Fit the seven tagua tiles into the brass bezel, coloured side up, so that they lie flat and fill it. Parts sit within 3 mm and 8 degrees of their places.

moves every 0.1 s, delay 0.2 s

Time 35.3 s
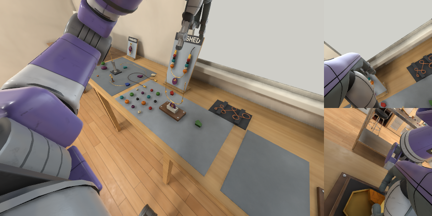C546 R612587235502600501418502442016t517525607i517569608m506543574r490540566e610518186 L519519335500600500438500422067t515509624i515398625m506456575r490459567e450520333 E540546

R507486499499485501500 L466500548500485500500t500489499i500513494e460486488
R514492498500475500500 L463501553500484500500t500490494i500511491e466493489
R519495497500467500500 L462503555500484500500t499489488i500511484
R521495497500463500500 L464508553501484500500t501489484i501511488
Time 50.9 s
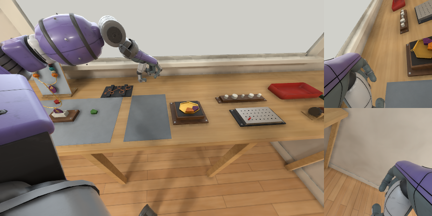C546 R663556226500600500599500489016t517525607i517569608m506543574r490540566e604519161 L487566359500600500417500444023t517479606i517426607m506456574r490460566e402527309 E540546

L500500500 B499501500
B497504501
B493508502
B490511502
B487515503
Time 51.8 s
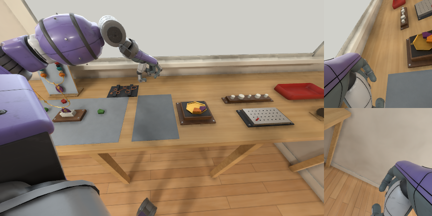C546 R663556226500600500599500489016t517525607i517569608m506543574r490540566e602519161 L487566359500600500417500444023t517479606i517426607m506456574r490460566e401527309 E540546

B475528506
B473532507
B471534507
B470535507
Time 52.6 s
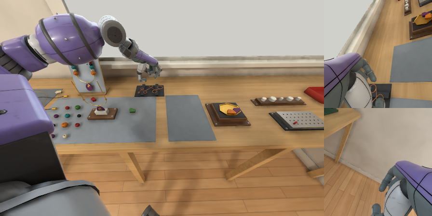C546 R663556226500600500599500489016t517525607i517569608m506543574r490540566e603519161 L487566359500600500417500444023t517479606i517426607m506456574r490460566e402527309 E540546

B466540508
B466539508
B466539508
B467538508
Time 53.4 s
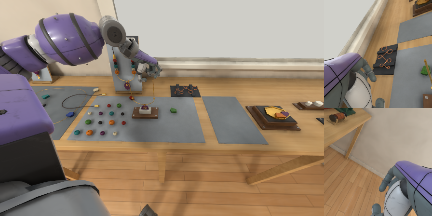C546 R663555226500600500599500489016t517525607i517569608m506543574r490540566e604519161 L487566359500600500417500444023t517479606i517426607m506456574r490460566e403527309 E540546

B474531506
B476528506
B477526505
B480523505
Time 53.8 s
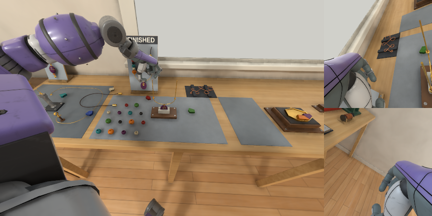C546 R663555226500600500599500489016t517525607i517569608m506543574r490540566e602519161 L487566359500600500417500444023t517479606i517426607m506456574r490460566e401527309 E540546

B483520504
B485518504
B488514503
B491511502
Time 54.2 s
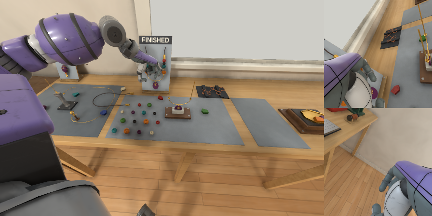C546 R663555226500600500599500489016t517525607i517569608m506543574r490540566e604519161 L487566359500600500417500444023t517479606i517426607m506456574r490460566e403527309 E540546

B494507501
hold
hold
hold
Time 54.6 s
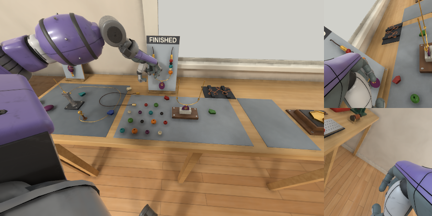C546 R663555226500600500599500489016t517525607i517569608m506543574r490540566e604519161 L487566359500600500417500444023t517479606i517426607m506456574r490460566e403527309 E540546

hold
hold
hold
hold
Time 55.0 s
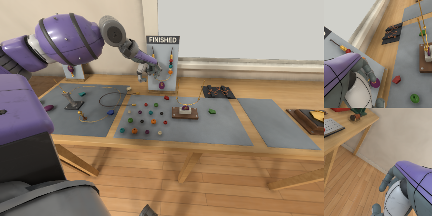C546 R663556226500600500599500489016t517525607i517569608m506543574r490540566e604519161 L487566359500600500417500444023t517479606i517426607m506456574r490460566e402527309 E540546

L497500502500501500500
L483500513500507500500
L467500526500514500500
L455500535500519500500
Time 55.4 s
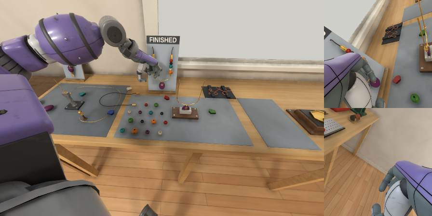C546 R663556226500600500599500489016t517525607i517569608m506543574r490540566e604519161 L484566361500600500415500448023t517479606i517426607m506456574r490460566e402527309 E540546

L449502539500522500500
L447508541500523500500
L453517537501521501500
L463536529501517501500
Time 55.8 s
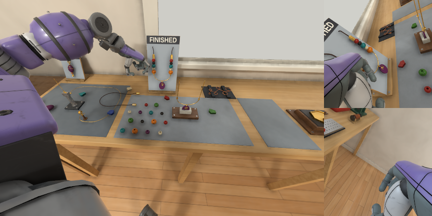C546 R663556226500600500599500489016t517525607i517569608m506543574r490540566e604519161 L464567377501600499403501475023t517479606i517426607m506456574r490460566e404528311 E540546

L474551520500512501500
L485554511500507501500
L494544504
L498527501
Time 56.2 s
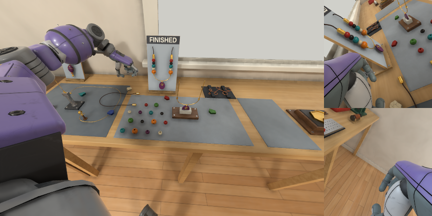C546 R663556226500600500599500489016t517525607i517569608m506543574r490540566e604519161 L452585386501600499400501494023t517479606i517426607m506456574r490460566e412535317 E540546

L499509500501500501500
hold
L500500500
hold
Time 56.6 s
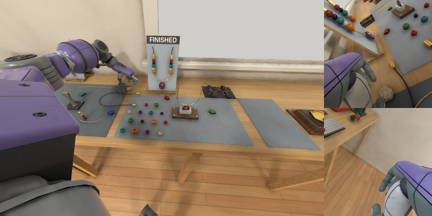C546 R663556226500600500599500489016t517525607i517569608m506543574r490540566e604519161 L451592387500600500400500495023t517479606i517426607m506456574r490460566e413536318 E540546

hold
L501506497501500505500t500499500i500501500
L501512495501499509500t500496499i500504499m500500499r500500499
L501512496501499507500t500499500i500501500m500501500r500500501
L500508498500500503500t500497500i500503500m500500499r500500499
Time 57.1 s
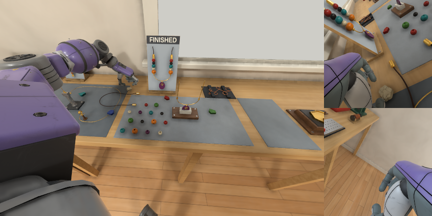C546 R663556226500600500599500489016t517525607i517569608m506543574r490540566e604519161 L451593386495600501400495494022t517479606i517427607m506456574r490460566e412536317 E540546

L500504499t500501501i500500501m500500501r500500501
hold
Li500499500
Lt500498500i500503500
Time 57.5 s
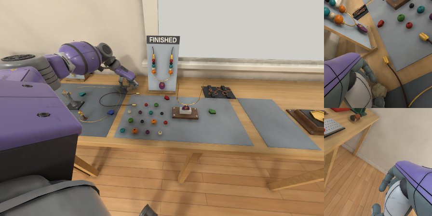C546 R663556226500600500599500489016t517525607i517569608m506543574r490540566e604519161 L451596385491600501401491494019t517477606i517429608m506456574r490460566e412536317 E540546

Lt500495500i500505500
hold
Li501505500
Lt501498500i501505500
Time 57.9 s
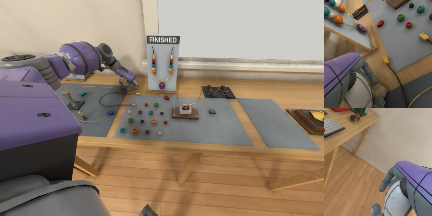C546 R663556226500600500599500489016t517525607i517569608m506543574r490540566e604519161 L451596385491600501401491494014t517474607i517433608m506456574r490460566e412536317 E540546

Lt500502500i500501500
Lt500500499i500502499m500500499r500500499
Lt500498498i500503498m500500497r500500497
hold
Lt500496499i501505498m500500497r500500497
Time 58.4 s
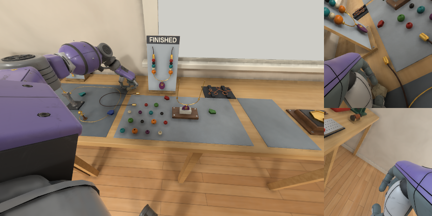C546 R663556226500600500599500489016t517525607i517569608m506543574r490540566e604519161 L451596385491600501401491494013t517474606i518436608m506456574r490460566e412536317 E540546

Lt500496499i501506498m500500497r500500497
Lt500495499m500500497r500500497
Lt500495498i501507497m500500497r500500497
L500499500500500499500
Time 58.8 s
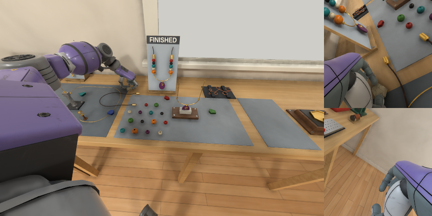C546 R663556226500600500599500489016t517525607i517569608m506543574r490540566e604519161 L451596385491600501401491494013t517473607i518435608m506456569r490460562e412536317 E540546

L499492500500500495500m500500497r500499497
L499481500499500491500
L501466497499498493500m500500497r500499498
L505454492500495497500
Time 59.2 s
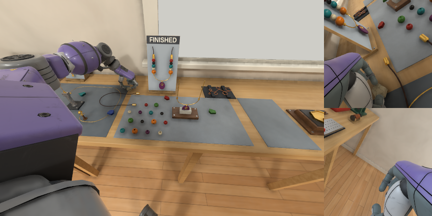C546 R663556226500600500599500489016t517525607i517569608m506543574r490540566e604519161 L451593385497600500400497494012t517473607i517435608m506456566r490459558e411536317 E540546

L511450484500491500500m500499498r500499499
L517455477500486500500
L523464470500481500500e474481474
L526473464499478499500e477484473
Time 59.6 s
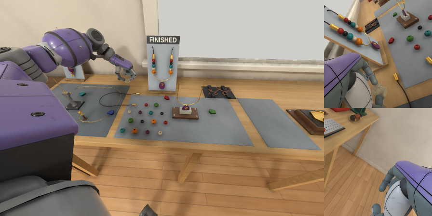C546 R663556226500600500599500489016t517525607i517569608m506543574r490540566e604519161 L455575380499600500401499484013t517473607i517435608m506456563r490458557e403528310 E540546

L527485462499477499500
L524495467499480499500
L517500479500488499500
L507500492
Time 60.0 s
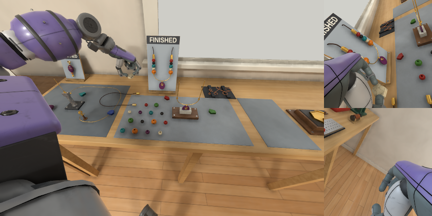C546 R663556226500600500599500489016t517525607i517569608m506543574r490540566e604519161 L465566366499600500411499454013t517473607i517435608m506455563r490458556e395522300 E540546

hold
L500500500499500499500
hold
hold
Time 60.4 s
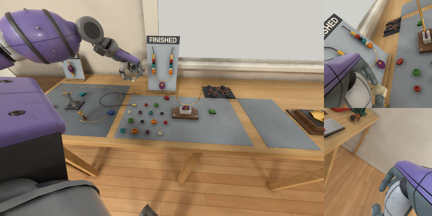C546 R663556226500600500599500489016t517525607i517569608m506543574r490540566e604519161 L468566362500600500414500448013t517473607i517435608m506455563r490458556e394521299 E540546

hold
B501498500
B504495499
B507491498
B509487497
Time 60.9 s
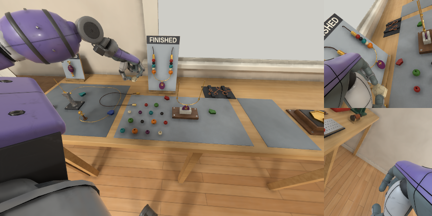C546 R663555226500600500599500489016t517525607i517569608m506543574r490540566e605519161 L468566362501600500415501448013t517473607i517435608m506455563r490458556e395521299 E540546

B511483496
B513480496
B516477495
B518474494
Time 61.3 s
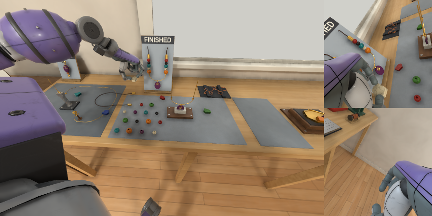C546 R663556226500600500599500489016t517525607i517569608m506543574r490540566e604519161 L468566362501600500414501448013t517473607i517435608m506455563r490458556e395521299 E540546

B520472493
B521469493
B523467493
L500500500 B524465493
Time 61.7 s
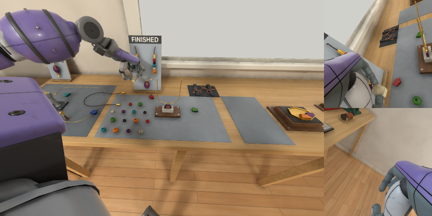C546 R663556226500600500599500489016t517525607i517569608m506543574r490540566e604519161 L468566362501600500414500448013t517473607i517435608m506455563r490458556e395521299 E540546

B525464492
B526462492
B527461491
B527460491
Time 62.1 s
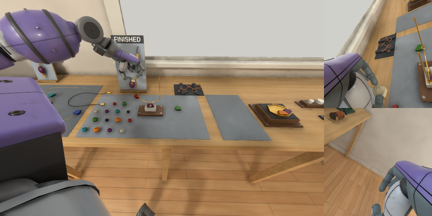C546 R663556226500600500599500489016t517525607i517569608m506543574r490540566e604519161 L468566362501600500414500448013t517473607i517435608m506455563r490458556e395521299 E540546

B527460491
Lt499494497r500499499 B527460492
B527461492
B526463492
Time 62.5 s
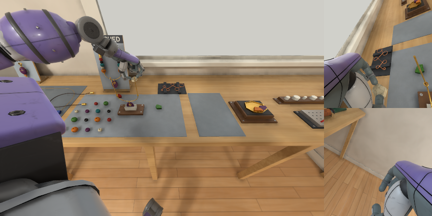C546 R663556226500600500599500489016t517525607i517569608m506543574r490540566e606519160 L468566362501600500415500448013t517473607i517435608m506455563r490458556e397521299 E540546

B524465492
B524465492
B523466492
B521469493
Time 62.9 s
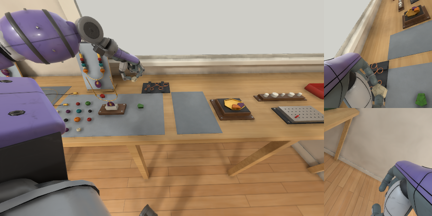C546 R663556226500600500599500489016t517525607i517569608m506543574r490540566e604519161 L468566362501600500414500448013t517473607i517435608m506455563r490457555e395521299 E540546

B520471494
B518474495
B516477495
B513481496
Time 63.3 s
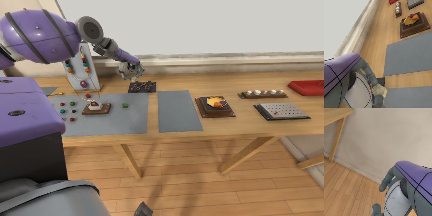C546 R663556226500600500599500489016t517525607i517569608m506543574r490540566e605519161 L468566362501600500415500448013t517473607i517435608m506455563r490457555e396521299 E540546

B511485496
B508488497
B506492498
B503496499
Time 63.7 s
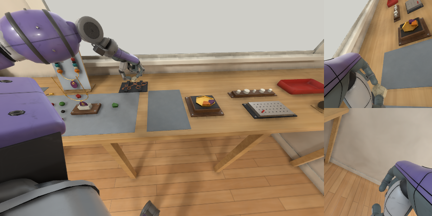C546 R663556226500600500599500489016t517525607i517569608m506543574r490540566e604519161 L468566362500600500415500448013t517473607i517435608m506455563r490457555e395521299 E540546

hold
hold
hold
hold
